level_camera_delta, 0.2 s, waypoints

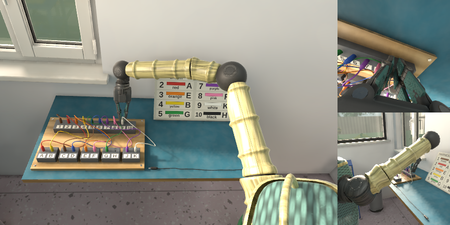R -144 861 847, 2 94 -35, 99 3 11, 11. Base. Camera 931, 7 69 72, 100 -10 0

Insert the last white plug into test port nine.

R500500500500500500489 B500500500
